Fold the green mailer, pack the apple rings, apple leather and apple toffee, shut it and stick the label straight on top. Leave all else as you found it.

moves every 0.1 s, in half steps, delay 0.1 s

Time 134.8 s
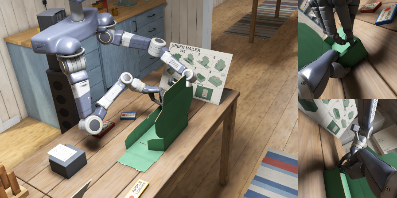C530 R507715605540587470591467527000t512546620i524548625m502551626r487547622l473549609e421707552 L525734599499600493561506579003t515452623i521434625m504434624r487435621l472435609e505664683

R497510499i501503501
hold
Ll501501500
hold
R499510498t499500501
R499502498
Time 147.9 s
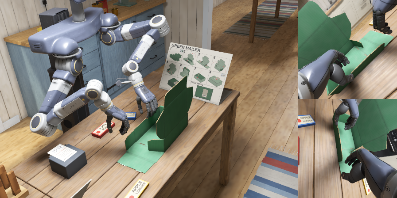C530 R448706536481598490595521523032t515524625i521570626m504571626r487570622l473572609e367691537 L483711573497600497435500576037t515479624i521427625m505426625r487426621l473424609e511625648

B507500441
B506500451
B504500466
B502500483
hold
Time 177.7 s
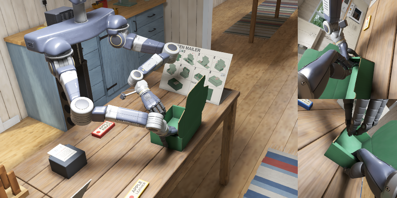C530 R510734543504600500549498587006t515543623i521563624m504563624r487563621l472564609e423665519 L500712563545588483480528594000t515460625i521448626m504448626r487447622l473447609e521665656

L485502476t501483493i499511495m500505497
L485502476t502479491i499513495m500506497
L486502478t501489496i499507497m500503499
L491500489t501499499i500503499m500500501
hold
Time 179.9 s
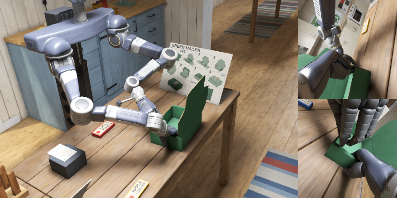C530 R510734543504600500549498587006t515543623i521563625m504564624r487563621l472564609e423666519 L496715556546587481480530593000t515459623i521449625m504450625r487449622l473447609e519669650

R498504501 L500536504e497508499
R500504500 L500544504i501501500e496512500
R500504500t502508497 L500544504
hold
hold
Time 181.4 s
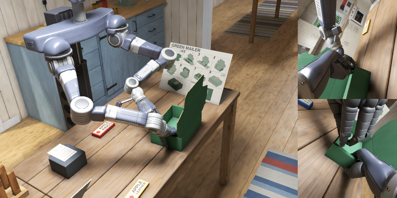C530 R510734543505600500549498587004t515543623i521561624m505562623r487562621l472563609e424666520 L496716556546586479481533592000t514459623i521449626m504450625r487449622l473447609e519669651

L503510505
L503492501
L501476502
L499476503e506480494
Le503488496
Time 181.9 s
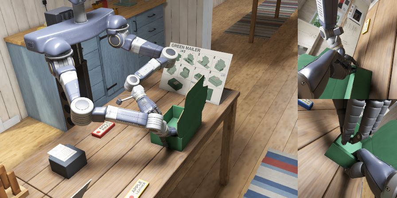C530 R510734543504600500549498587004t515543623i521561624m505562623r487562621l473563609e423666519 L496713557545587482480529594000t514458623i522448626m504450625r487449622l473447609e520666650

L498498501i499503499
hold
Rl500498500 Lt501497499
hold
L501500502
hold
L501500502
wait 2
R498504501 L516496530t501499500i500500499m500498500r500498500l499498500
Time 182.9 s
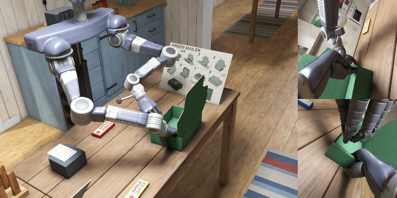C530 R510734543504600500549498587004t515543623i521561624m505562623r487562621l472562609e423666519 L496712557545587482480529594000t514458623i521449626m504450625r487449622l473447609e520666650

R498502501 L529490561501498502500t500509501i500490501m500488501r500491501l499493501e519488567
R500500500 L518484577501492511500t500520501i501482501m500483501r500479501l499481501e517486573
R496498500 L497480582504486520500t500521501i499483500m500482500r501483500l500480500
R477498496 L479478582507482528500i499485499m500487499r501491499l501488499
R458498491t504527486i499481492m500493497r501495498 L469474584507478533500m500491499r500493499l501492499e500502553
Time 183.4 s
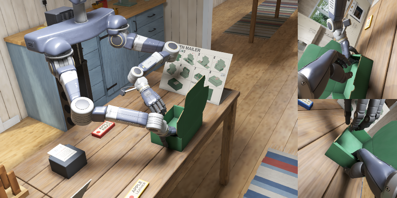C530 R510734543504600500549498587004t516543623i521562625m505562624r487561620l472562609e423666519 L500710572539591486473526593026t515475625i522433626m504434626r488431622l471430610e523664664

R450498489 L463472587508476535500m500495500e496506550
R451498490 L462474588509476536500e492510552
R452500492 L462476588509476536500e491512553
R452500492 L466476583508478535500e488508552
R451500490e459496488 L478486551505486522500
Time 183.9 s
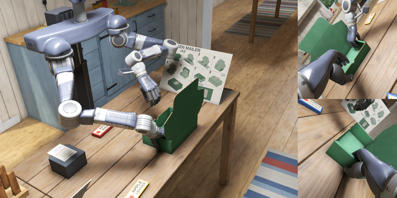C530 R496734541504600500550498587004t517543623i522562625m505561623r488560620l473561609e408667514 L489702598507600498446505584041t515481625i521425625m504425625r488424621l472422609e521666683

R450500489 L492496518
R450500489
R454500491
R472500495
Rt501527486r500498500l500501500
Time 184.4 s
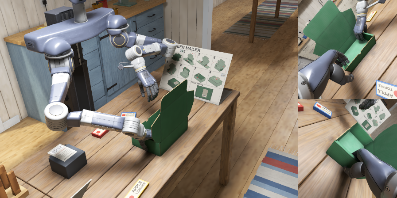C530 R484734538504600500550498587004t517543623i522562625m505561623r488560620l473561609e397666512 L487701602500600500443500582041t515481625i521425625m504425625r488424621l472422609e520667684

hold
R499500503
Rt501520491i498485494m500496498
R499498503500504500500t500507497i499495498m500498499r500499500
R499496503498508501500t500499500i500501500m500501500r500501500
R499494503498508501500t500498500i501502500m500502500r500502500l500502500
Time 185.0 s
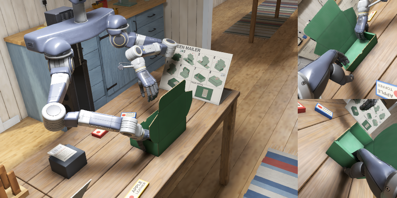C530 R484734538504600499552499585006t517542623i522563625m504562624r487560621l473562609e396666512 L487701602500600500443500582041t515481625i521425625m504425625r488424621l472422609e520667684

R501492502500508500500t500497500i501503500m500503500r500503500l500504500
R502494504500510500500t500497500i501504500m500504500r500504500l500505500
R500494504498510501500t499481500i500512500m500513501r500511500l500511500
R499494503498508501500t499481501i499511501r500512501l500512500
R499490503499508498500i498506500m500507501e500488496
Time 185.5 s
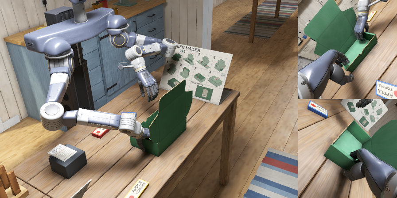C530 R484733539503600498559500581034t516526624i523575625m504574624r487572621l473574609e395665512 L487701602500600500443500582041t515481625i521425625m504425625r488424621l472422609e520667684

R496468505498506496500t499493500i499500500m500501500
R492442507495504496500i499499500m500499501 L498498501
R489432506495504496500
R489434509497506495500e479462491
R482442510499512498500
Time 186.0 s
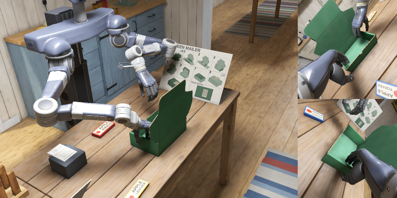C530 R483719540507600495563500578041t515519624i521575625m504575626r487575622l473577609e390656509 L487701602500600500443500582041t515481625i521425625m504425625r488424621l472422609e520666684

R476448511500520500500
R469454515503530501500
R461460517505536502500e454456500
R458464519506540503500
R458466519507542505500
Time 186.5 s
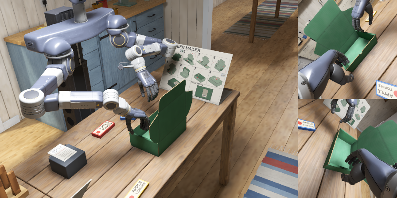C530 R474707544504600496583499556041t515519624i521575625m504575626r487575622l473577609e378645509 L487701602500600500443500582041t515481625i521425625m504425625r488424621l472422609e520667684

R458466519507542505500
R460470518507540505500
R475482512504526503500
hold
hold
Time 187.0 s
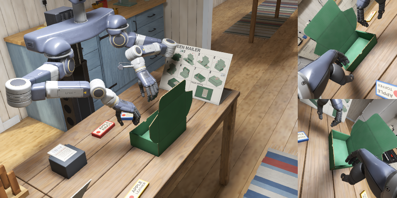C530 R466701547501600500595499532041t515519624i521575625m504575626r487575622l473577609e369636511 L487701602500600500443500582041t515481625i521425625m504425625r488424621l472422609e520666684

R500500500501500502500
hold
hold
hold
B495495501
B486485502
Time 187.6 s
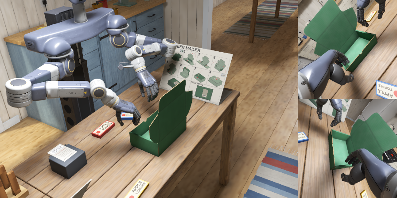C530 R466701547500600500595500532041t515519624i521575625m504575626r487575622l473577609e369636511 L487701602500600500443500582041t515481625i521425625m504425625r488424621l472422609e519666684

R494498501 B476475503
B468467504
B463460505
B460456506
B459456506
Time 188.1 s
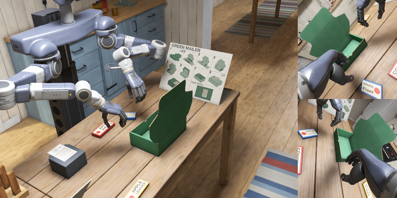C530 R444701543500600500594500533041t515519624i521575625m504575626r487575622l473577609e346636505 L465701599500600500442500581041t515481625i521425625m504425625r488424621l472422609e494666680

B461459505
B466464504
B472471504
B480480503
B490490502
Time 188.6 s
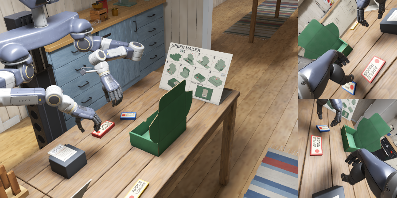C530 R419701538500600500594500535041t515519624i521575625m504575626r487575622l473577609e324636498 L438701593500600500440500580041t515481625i521425625m504425625r488424621l472422609e468666677

hold
hold
hold
hold
hold
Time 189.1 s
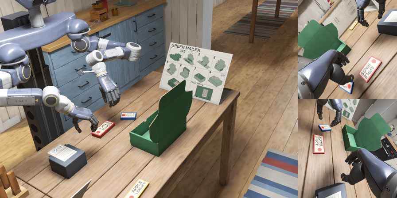C530 R419701538500600500594500535041t515519624i521575625m504575626r487575622l473577609e323636498 L438701594500600500440500580041t515481625i521425625m504425625r488424621l472422609e468666677

hold
hold
hold
L489526492495486503500t500504500i500496500m500496500r500496500l500496500
L475550484489470504500t500513500i500488500m500488500r500488500l500488499
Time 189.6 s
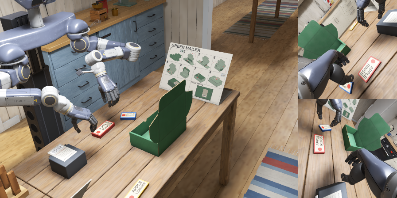C530 R418701538500600500594500535041t515519624i521575625m504575626r487575622l473577609e323636498 L437702593500600500439500579042t515481625i521424625m504425625r488424621l472422610e467669675

L471560480487466505500t501520500i500481500m500480500r500483500l501485498
L471560480485466506500t501518500i500483500m500483500r500484500l501488497
L471560480485466506500r500489500e469558465
L471556481487468505500r500495500l500496498e470550466
L483534489492480502500l499495498
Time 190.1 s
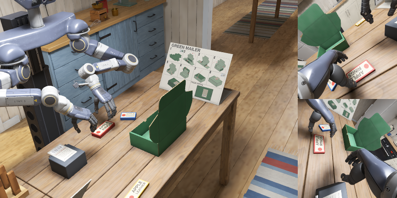C530 R418701538500600500594500535041t515519624i521575625m504575626r487575622l473577609e323636498 L429718587496599486417504556085t515503625i521403626m504403625r487403622l474408608e459685666

hold
hold
hold
hold
L500524500t500497500i500503500m500503500r500503500l500502501
